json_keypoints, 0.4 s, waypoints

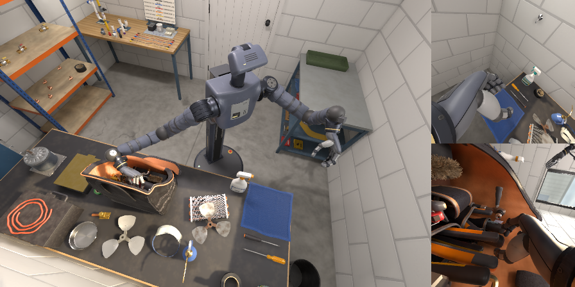R 209 -703 281, 78 -36 -52, 44 90 3, 37, tips 16 21 124, 23 73 126, 6 73 126, -10 40 66, -22 39 59. L 587 128 538, 8 -76 -65, -93 -28 22, 49, tips 15 -15 124, 21 -79 125, 4 -79 126, -12 -80 122, -27 -82 109. Base. Camera 670 -516 1250, -45 30 -84, 49 87 5
{"right": {"points": [116.1, -659.8, 343.2, 196.7, -728.6, 280.0, 221.8, -677.2, 281.9], "thumb": [15.6, 20.8, 124.1], "index": [23.4, 73.0, 125.5], "middle": [5.9, 73.1, 125.6], "ring": [-10.1, 40.2, 66.1], "little": [-21.7, 39.1, 59.1]}, "left": {"points": [577.5, 219.4, 615.3, 554.5, 118.6, 545.3, 619.2, 138.1, 530.2], "thumb": [15.1, -14.9, 124.0], "index": [21.0, -79.1, 125.1], "middle": [4.1, -79.3, 125.6], "ring": [-12.4, -79.8, 121.6], "little": [-27.3, -82.2, 109.2]}, "base": [0.0, 0.0, 0.000]}

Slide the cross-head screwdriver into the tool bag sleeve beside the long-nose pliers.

{"right": {"points": [37.2, -639.6, 416.0, 107.3, -716.9, 349.8, 140.9, -668.5, 355.3], "thumb": [15.0, 18.4, 124.1], "index": [23.4, 74.9, 125.5], "middle": [5.9, 75.1, 125.6], "ring": [-10.1, 40.2, 65.7], "little": [-21.1, 39.3, 58.8]}, "left": {"points": [576.6, 220.0, 615.7, 553.6, 119.2, 545.7, 618.5, 138.7, 530.6], "thumb": [15.2, -14.6, 124.0], "index": [20.9, -79.6, 124.9], "middle": [4.1, -79.3, 125.7], "ring": [-12.5, -79.4, 121.6], "little": [-27.2, -82.1, 109.2]}, "base": [-0.1, 0.0, 0.000]}
